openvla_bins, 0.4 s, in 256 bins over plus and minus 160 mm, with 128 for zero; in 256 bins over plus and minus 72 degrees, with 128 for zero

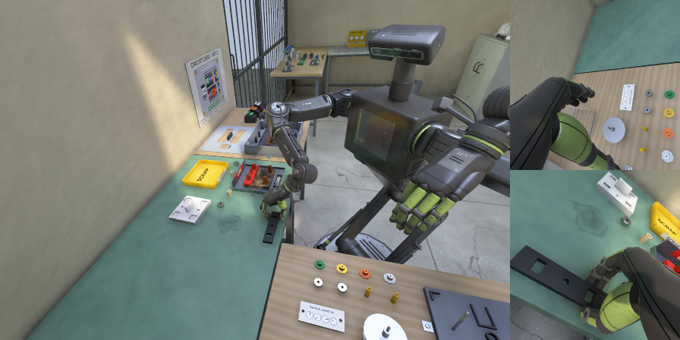R 73 174 907, 7 85 53, -96 -9 28, 30, tips 15 24 124, 24 68 126, 7 68 125, -10 43 56, -22 42 51. L 326 79 475, 8 81 58, 93 -27 25, 96, tips 15 12 123, 21 -106 124, 4 -106 125, -13 -107 122, -28 -104 102. Base. Camera 1537, -8 -81 -58

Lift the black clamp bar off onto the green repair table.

125 110 117 128 128 128 126 128 118 129 128 137 128 128 137 129 128 126 132 128 127 130 128 128 128 128 128 128 255 128 128 128 128 128 128 128 128 128 128 128 128 128 128 128 128 128 128
